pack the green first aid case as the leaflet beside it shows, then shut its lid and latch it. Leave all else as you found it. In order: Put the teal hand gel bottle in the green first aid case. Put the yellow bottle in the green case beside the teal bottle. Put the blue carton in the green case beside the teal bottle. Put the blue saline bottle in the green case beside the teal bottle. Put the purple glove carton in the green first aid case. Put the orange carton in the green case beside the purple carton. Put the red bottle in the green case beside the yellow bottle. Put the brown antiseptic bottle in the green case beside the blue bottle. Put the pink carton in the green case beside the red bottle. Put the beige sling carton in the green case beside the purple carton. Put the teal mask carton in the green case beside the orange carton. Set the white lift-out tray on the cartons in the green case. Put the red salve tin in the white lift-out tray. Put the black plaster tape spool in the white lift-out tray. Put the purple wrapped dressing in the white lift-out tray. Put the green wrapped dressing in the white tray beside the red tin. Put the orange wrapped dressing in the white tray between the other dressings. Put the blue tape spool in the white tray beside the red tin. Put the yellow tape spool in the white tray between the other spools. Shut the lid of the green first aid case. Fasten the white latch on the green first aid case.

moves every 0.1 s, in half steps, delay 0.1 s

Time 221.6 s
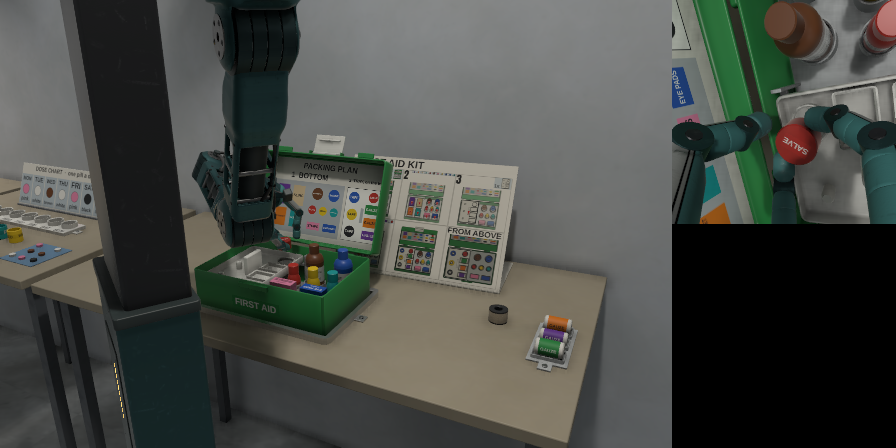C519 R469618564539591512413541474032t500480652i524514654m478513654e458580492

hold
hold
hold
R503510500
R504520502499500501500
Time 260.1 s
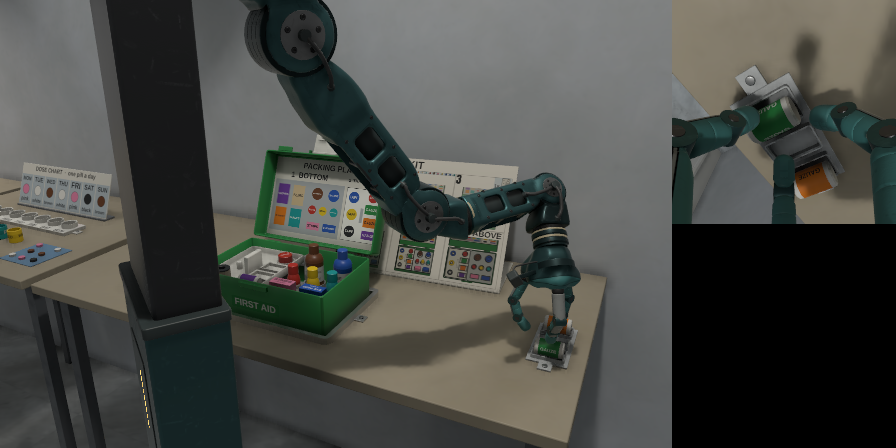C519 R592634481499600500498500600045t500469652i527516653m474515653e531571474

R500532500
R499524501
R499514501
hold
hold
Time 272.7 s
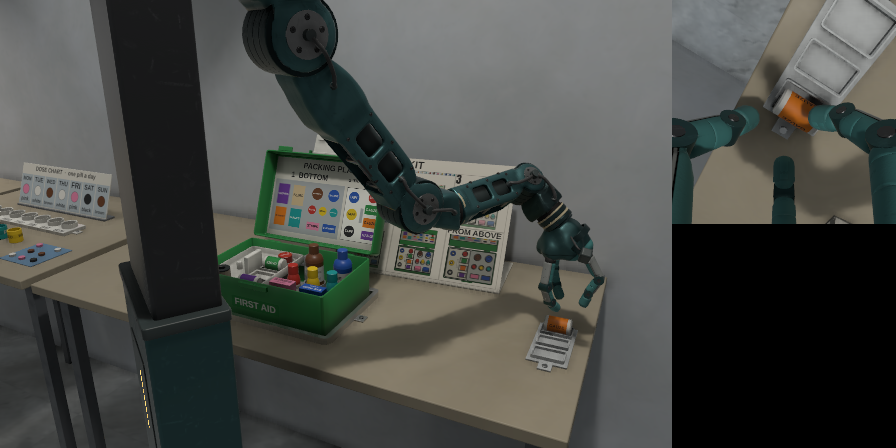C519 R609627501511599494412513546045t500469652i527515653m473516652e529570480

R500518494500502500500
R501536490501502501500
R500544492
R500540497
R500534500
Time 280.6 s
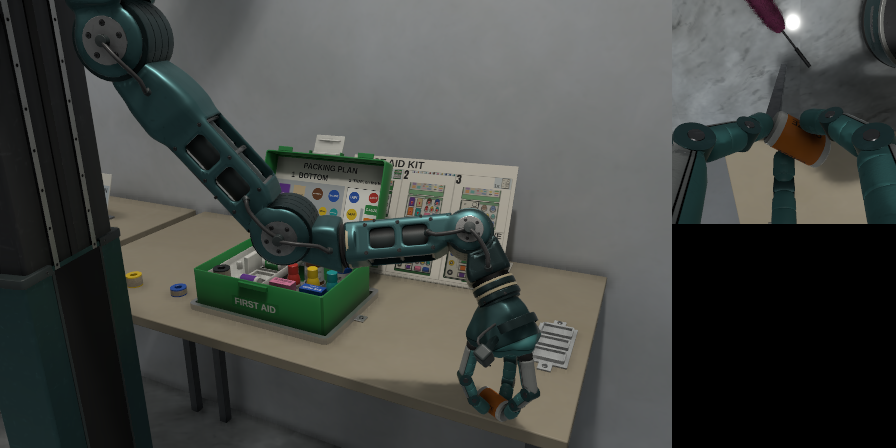C519 R548627423502600496451505587029t500481652i520512654m477513654e469569452

B427500501
B429500501
B432500501
B437500501
B443500501
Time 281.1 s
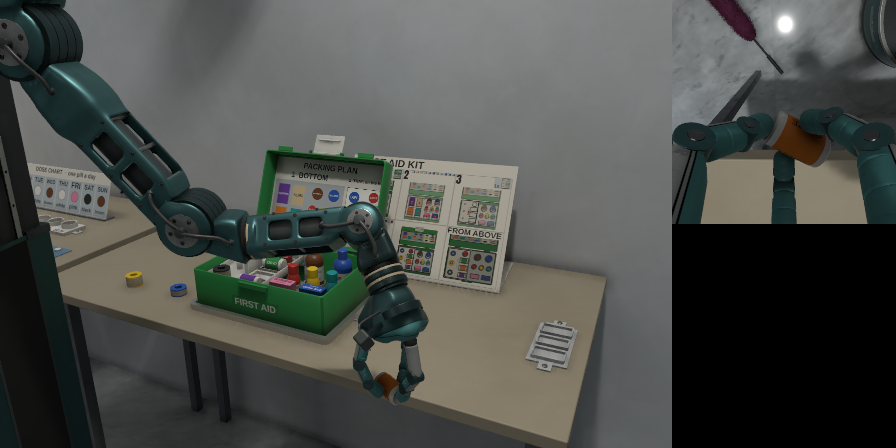C519 R512626434502600496450505587029t500481652i520512654m477513654e434569461

B448500501
B454500501
B461500501
B469500501
B476500501
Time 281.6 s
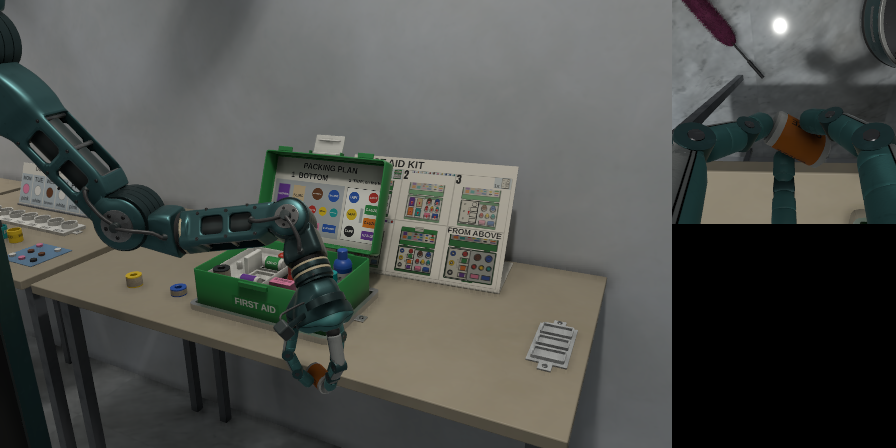C519 R489626440503600496450505586029t500481652i520512654m477513654e412569467

B485500500
B493500501
B499500509
B501500526
R502502502 B501500545
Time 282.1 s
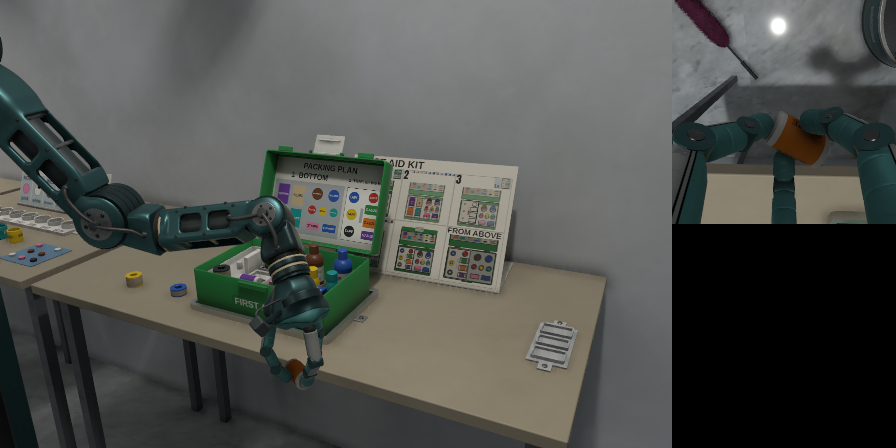C519 R484627444502600496449505586029t500481652i520512654m477513654e409569471

B500500557
R499498506 B499500560
B499500555
B500500542
B500500522
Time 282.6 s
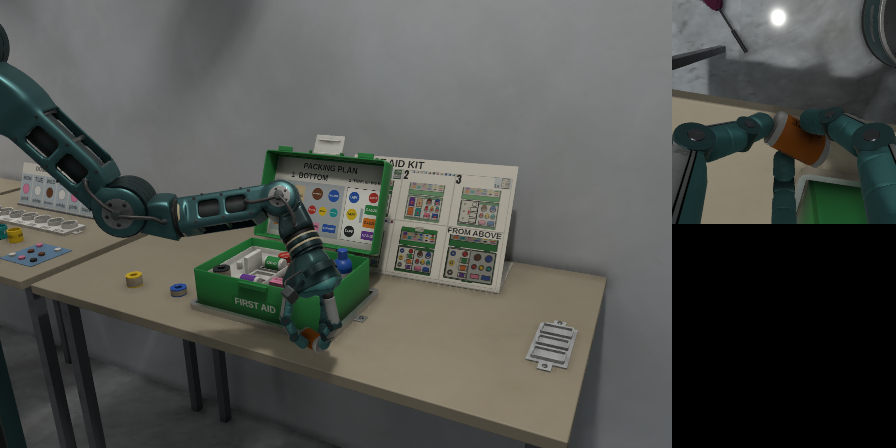C519 R489626474503600496433505574029t500481652i520512654m477513654e409569485

R502500494
R500500494
hold
hold
hold
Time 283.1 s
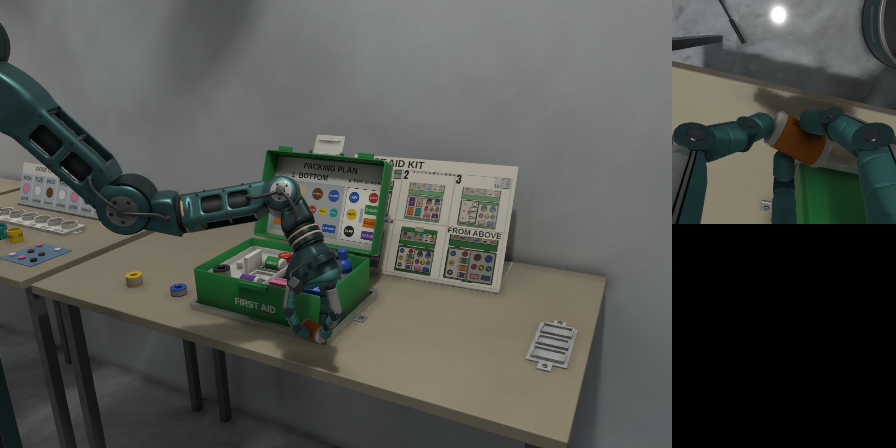C519 R489627477503600496431505573029t500481652i520512654m477513654e409569485

R492486512502502501500
R483472528502506501500
R472454550
R462444568502502501500
R456442587502496501500
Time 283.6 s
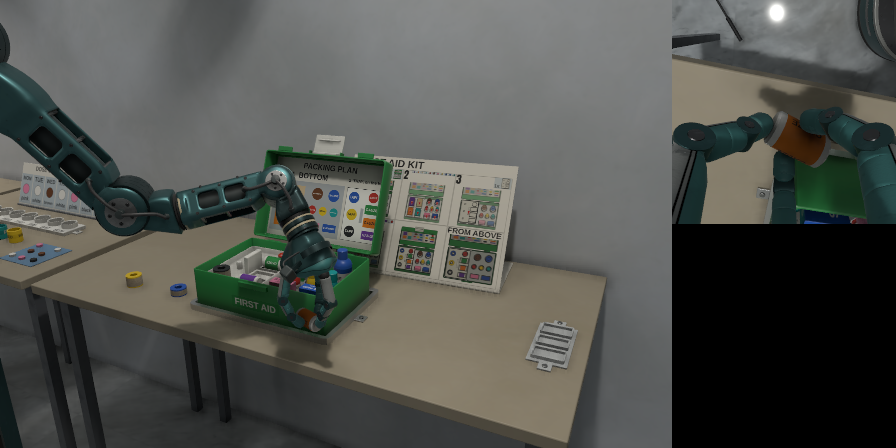C519 R485620484503600497433504574029t500481652i520512654m477513654e406571489

R452446600502492501500
R451458608500488500500
R450468614501484498500
R449478616503480499500
R447486615504478499500
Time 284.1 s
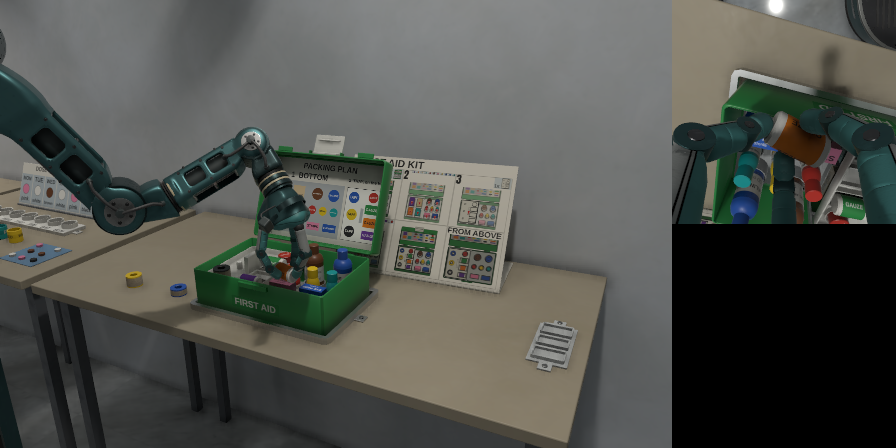C519 R472608511505600498426505567029t500481652i520512654m477513654e398574500

R448496612503474499500
R450502606503472497500
R458514587503476497500
R469526566503480499500
R482542536503488499500
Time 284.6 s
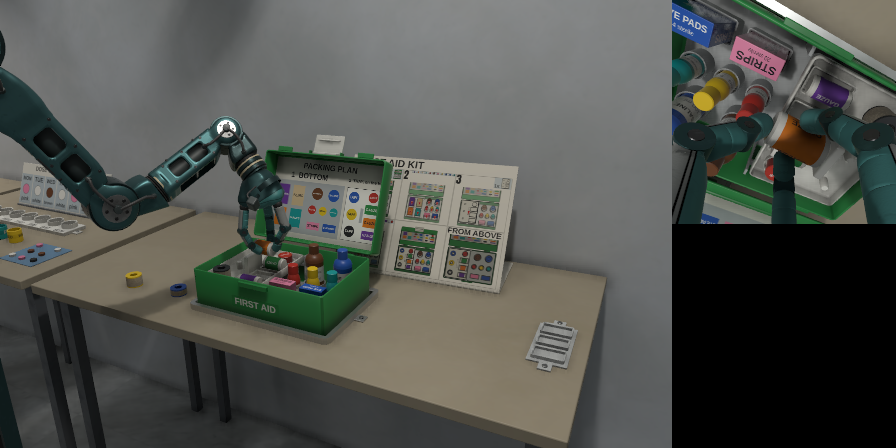C519 R459610538507600502413506549029t500481652i520512654m477513654e391575507

R493550515
R499546502
R500536500
R500520500
hold
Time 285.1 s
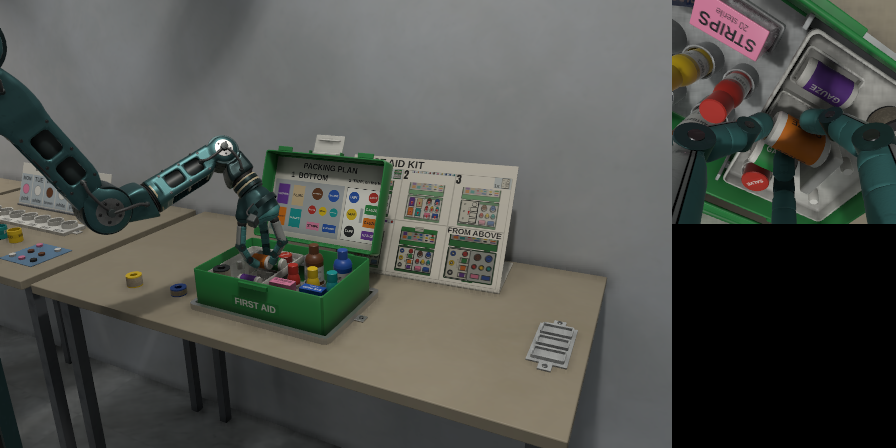C519 R458620540508600503412506547029t500481652i520512654m477513654e388577506

hold
hold
hold
R501510498501498503500
R499520497
R499522497
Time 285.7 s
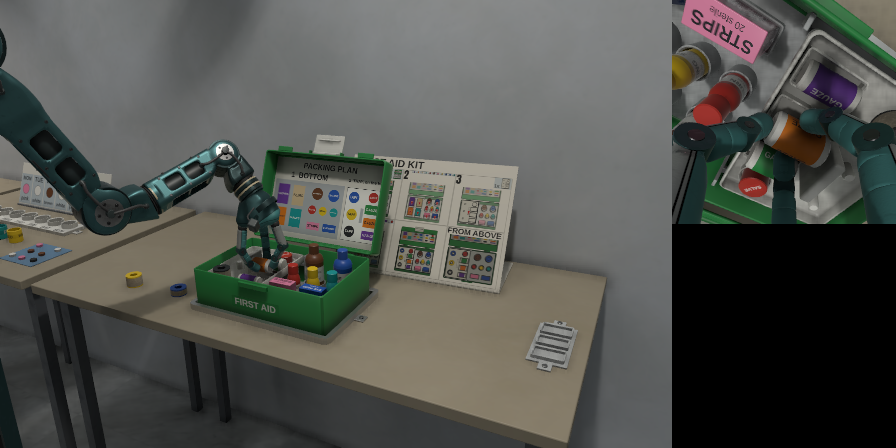C519 R458622540507600504411504546029t500481652i520512654m477513654e388577506

R500518500
hold
hold
Rt500497501
Rt500496501
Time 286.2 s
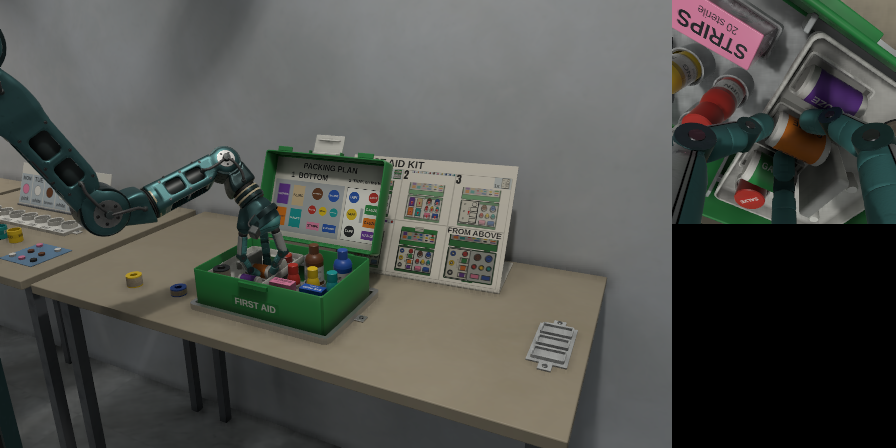C519 R458624540507600504411504546028t500482652i520512654m478513654e388577506

Rt500494501
hold
Rt500496500i503502500m497501500
Rt500500499m496502500
Rt500502500
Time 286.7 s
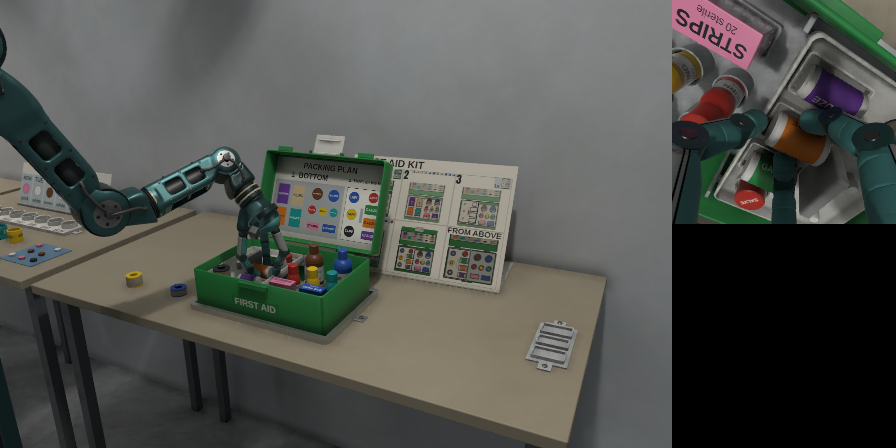C519 R458624540507600503411504546035t500476653i521512654m476514654e388577506

Rt500502500i503502500
Rt500502500i503501499m500500499
Rm500500499
Ri502501499
Rm500500499
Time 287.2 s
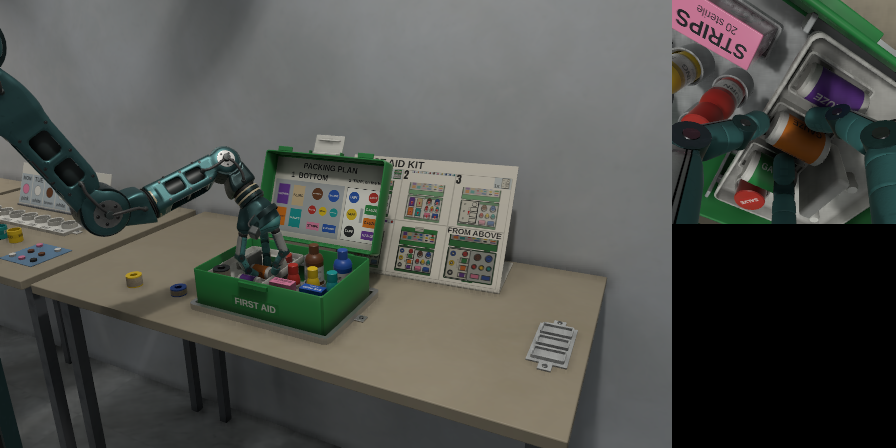C519 R458624540507600504411504546036t500478653i525514653m475515654e388577506

hold
hold
R500498500t500497500i497498500m503498500
R500482500t500492500i500500499m499500500
R498462499
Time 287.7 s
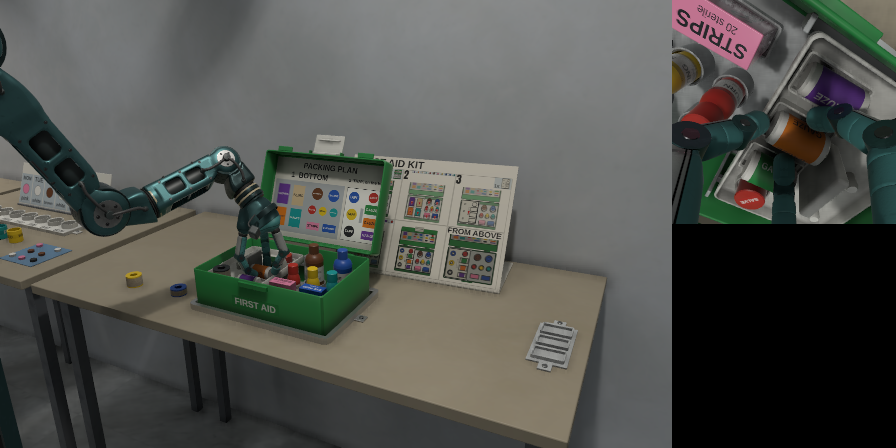C519 R458623540507600503411504546037t500476653i524514653m476514653e388577506

R493450502
R481448507502498501500i501501500
R453458515506492500500
R423474524512488502500
R397490533515480500500
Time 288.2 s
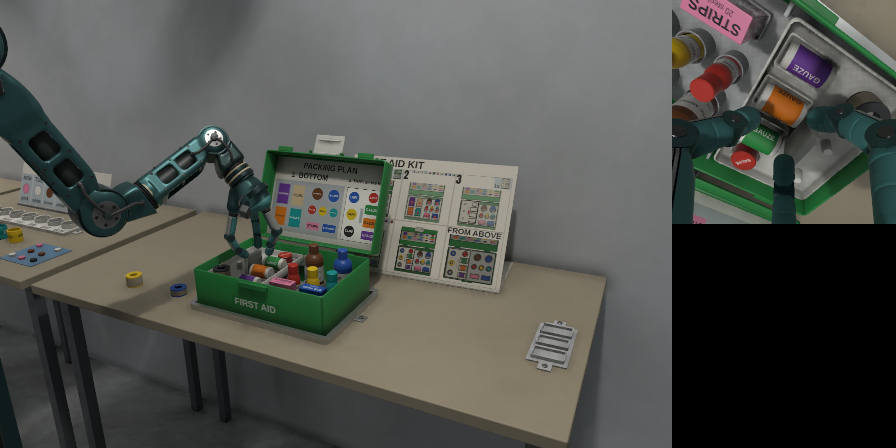C519 R449612543507599508409502542043t500470653i525515652m474515653e384579505

R381498538516474501500
R373510538516470501500
R375520536518468503500
R380534536520472508500
R390546530523480514500
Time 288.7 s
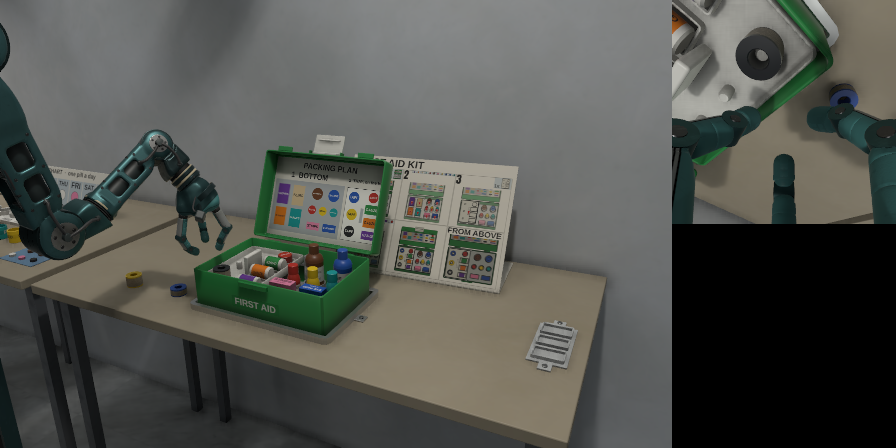C519 R418615553501597525402496518043t500470653i525515652m474515653e365586493

R407560523523496520500
R430566516522508524500
R460560508515510517500
R485544502508506509500
R497524501
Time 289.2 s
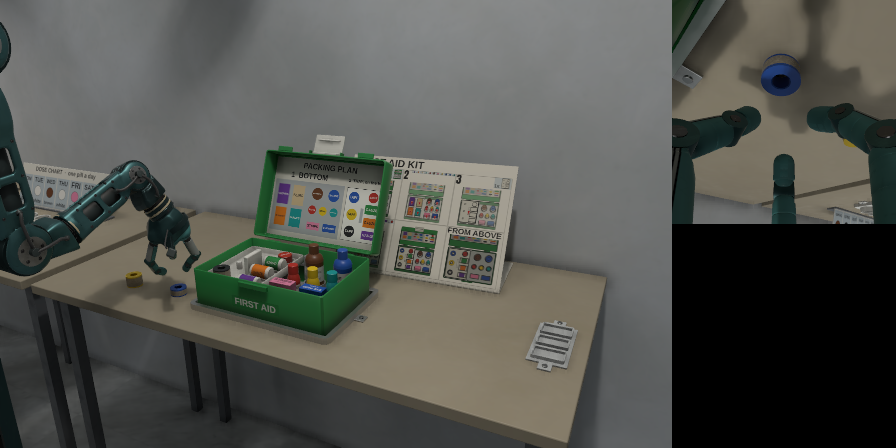C519 R402629557489591539404480518043t500470653i525515652m474515653e358587483

hold
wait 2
Rt500495500i504502500m503499501
hold
Rt500495500i504502500
Rt500496500i504502501m504498500
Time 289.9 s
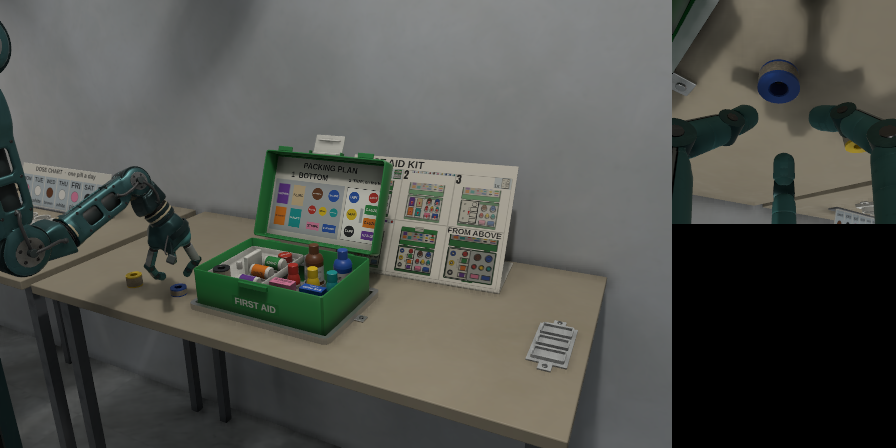C519 R402630557488591539404480518046t500466653i528516652m476514654e358587483

Ri503502500m504497499
Rm505497499
Rm505497499
hold
hold
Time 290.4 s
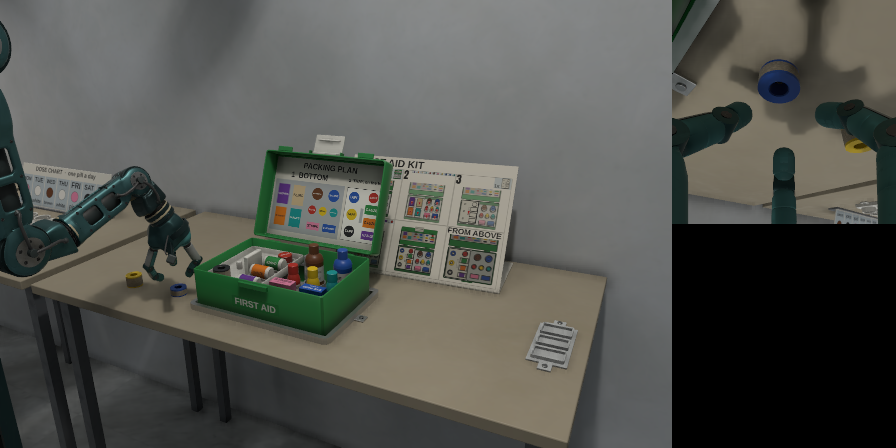C519 R402630557488591539404480518046t500463653i532518652m482511653e358587483

R504516501
R507532504
R507540504
R503536503
R500530500
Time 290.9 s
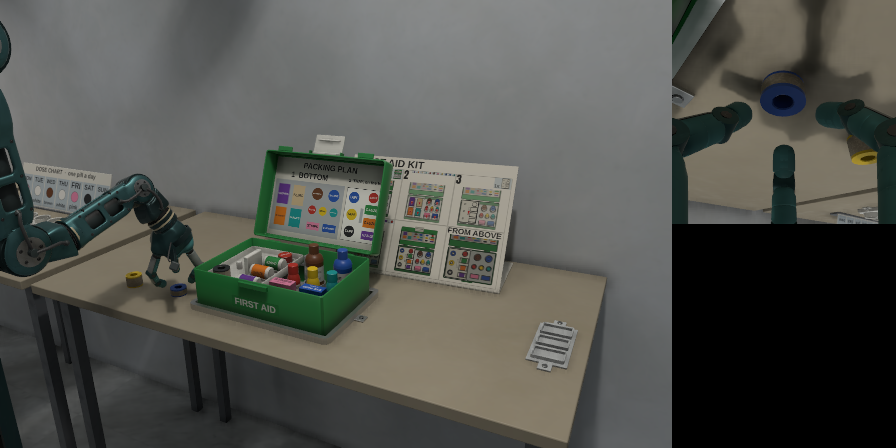C519 R403637558488591539404480518045t500463653i532518652m483510653e358587483

R498524499
hold
R500504500
hold
hold
Ri497498501
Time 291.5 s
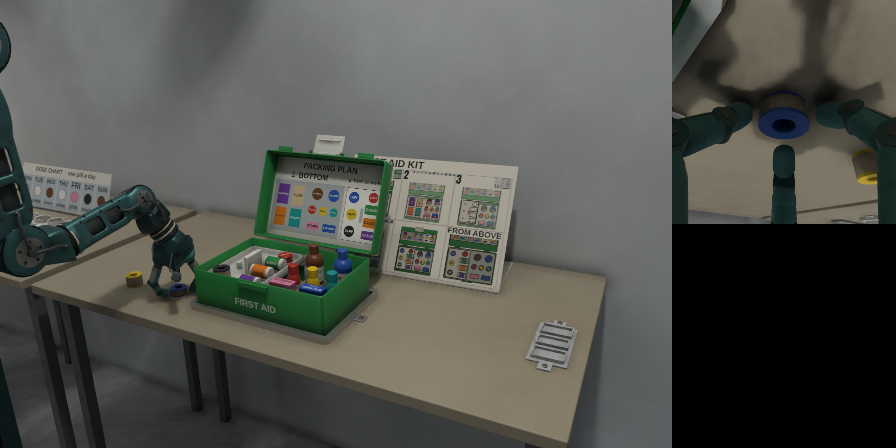C519 R403640558489591539404480518045t500463652i532518652m483510653e358587483

Rt500507500
Ri497498501
Ri497498501
Ri497498501
Ri497498501
Ri496498501
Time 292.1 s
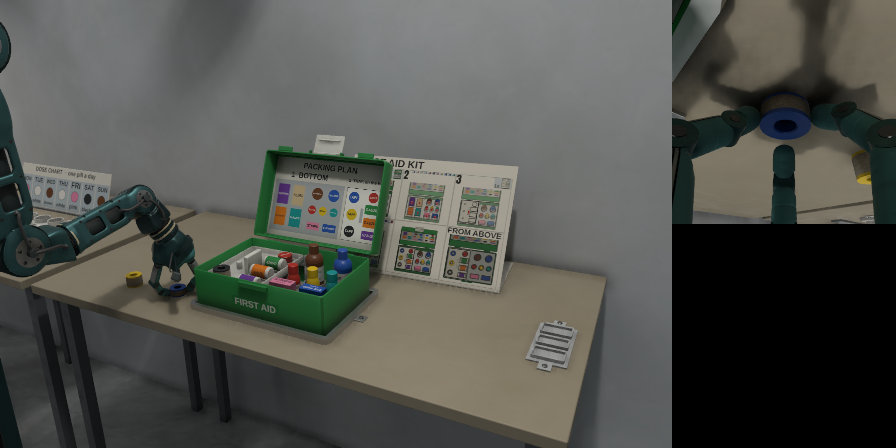C519 R403640558488591539404480518037t500470652i527516654m483510653e358587483

Ri496498500
Rt500501500
Rt500503500
Rt500504500i499499500
hold
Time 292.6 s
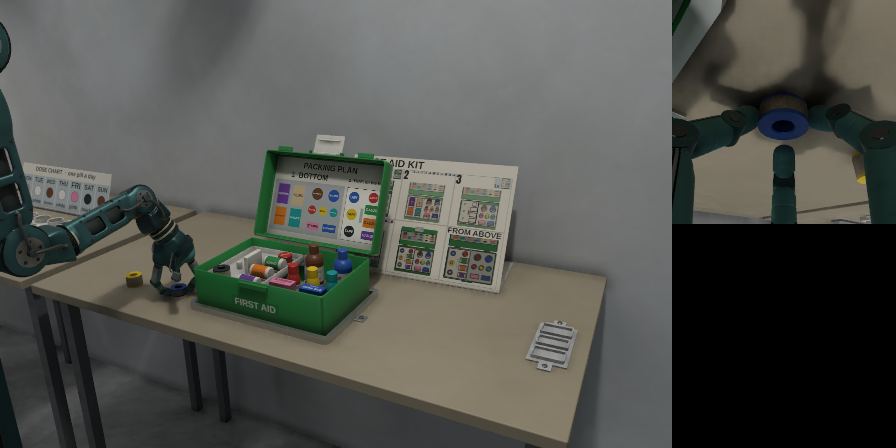C519 R403640558488591539404480518035t500470653i525514654m483510653e358587483

R500498500
R500484500
R501464503i498498499
R508444509499496497500
R520430517497492497500
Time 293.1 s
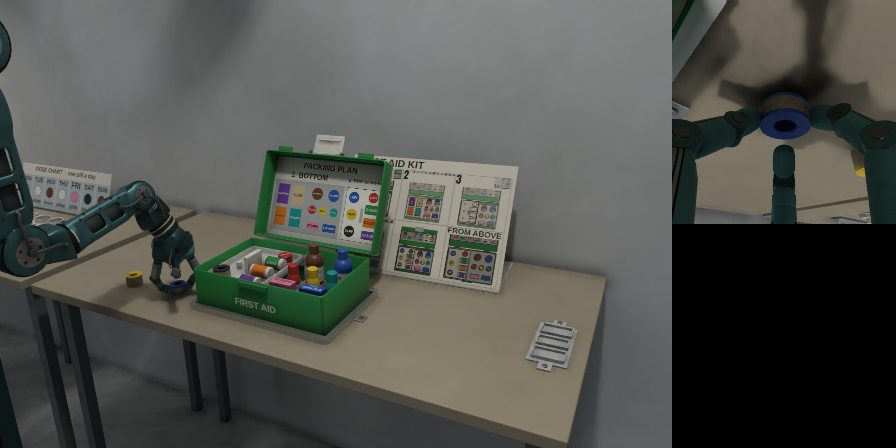C519 R403636558489591539404480518035t500472653i526515655m483510653e359587484

R544422526498496499500
R568420536501502503500
R590426541
R601436540499502502500
R611452535500502500500
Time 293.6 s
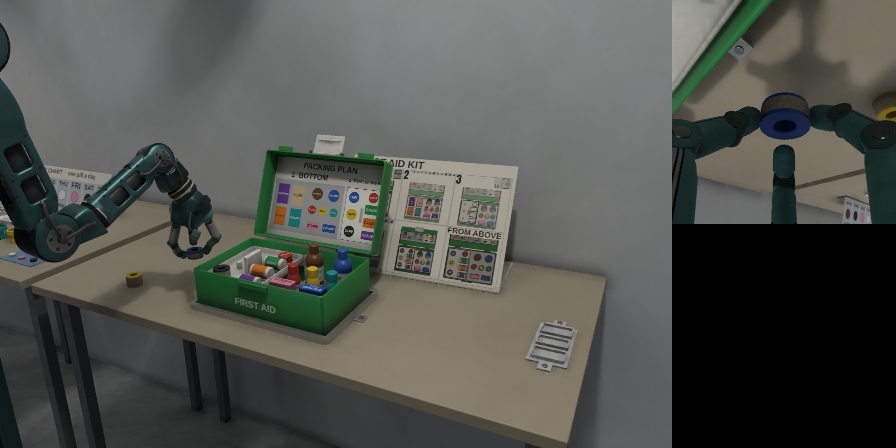C519 R419616567488591539403480517035t500472653i526515655m483510653e373583501

R612468529
R604486524500502500500
R588502519
R561522513
R534534506
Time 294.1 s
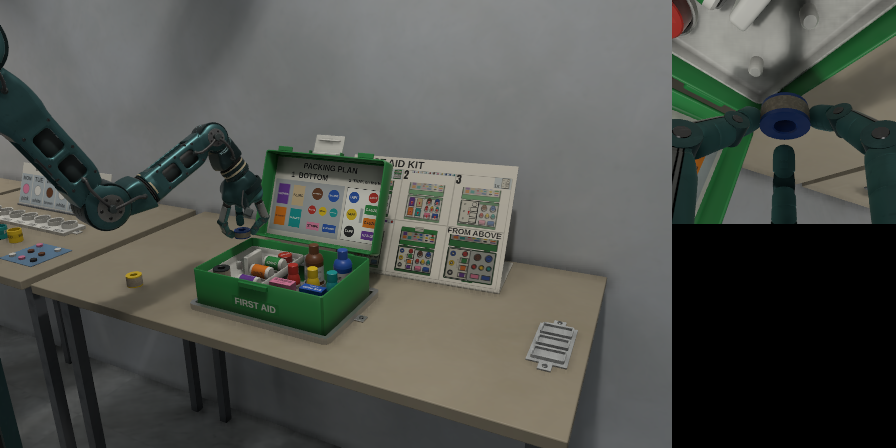C519 R445612573487591538404479518035t500472653i526515655m483510653e390574511

R512538502
R503532499
R499522497
hold
hold
